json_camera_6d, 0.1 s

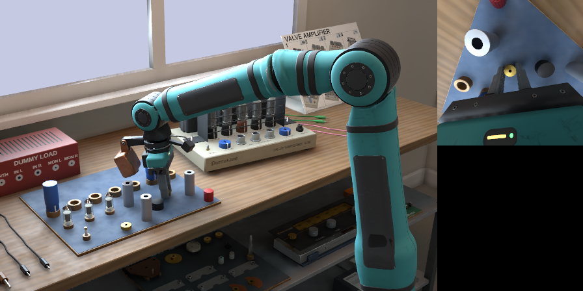R -139 120 1579, 12 92 38, -11 39 -91, 25. Camera 762, 1 -92 -40
{"arm": {"position": [-0.139, 0.120, 1.579], "rotation": [0.988, -0.065, -0.142, -0.105, 0.394, -0.913], "gripper": 0.025}}

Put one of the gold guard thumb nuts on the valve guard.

{"arm": {"position": [-0.139, 0.109, 1.577], "rotation": [0.988, -0.064, -0.141, -0.105, 0.395, -0.913], "gripper": 0.000}}
